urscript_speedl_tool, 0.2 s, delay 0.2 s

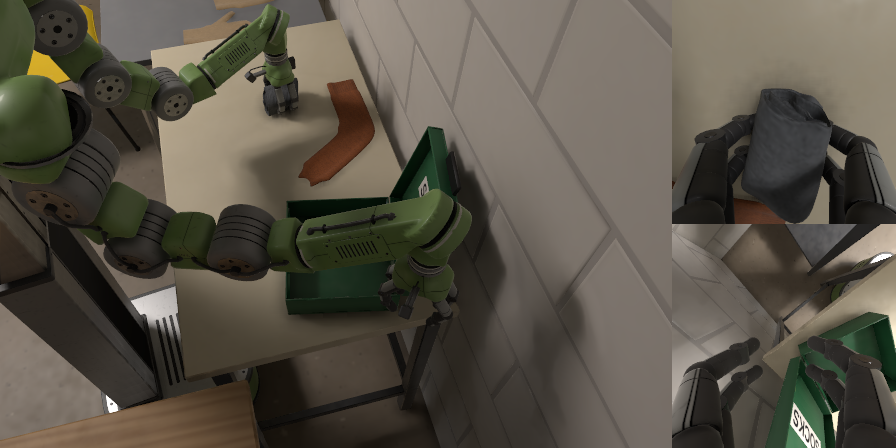R 130 883 425, 0 100 0, -91 0 40, 52, tips 18 -34 146, 18 34 147, -18 34 146, -18 -34 146. L -162 1102 1156, 0 100 0, -46 0 89, 40, tips 18 29 147, 18 -27 147, -18 -30 147, -18 23 147. Base. Camera 1119, -1 83 56, 100 1 0

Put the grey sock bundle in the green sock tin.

speedl(in_tool([0.000, 0.000, 0.000, 0.00, 0.00, 0.00]), a=5) # right
rq_move(150) # right
set_thumb([0.000, 0.000, 0.000]) # right
set_index([0.000, 0.000, 0.000]) # right
set_middle([0.000, 0.000, 0.000]) # right
set_ring([0.000, 0.000, 0.000]) # right
speedl(in_tool([0.000, 0.000, -0.007, 0.00, 0.00, 0.00]), a=5) # left
rq_move(209) # left
set_thumb([0.000, -0.017, 0.000]) # left
set_index([0.000, 0.015, 0.000]) # left
set_middle([0.000, 0.015, 0.000]) # left
set_ring([0.000, -0.015, 0.001]) # left
set_base([0.000, 0.000, 0.00])
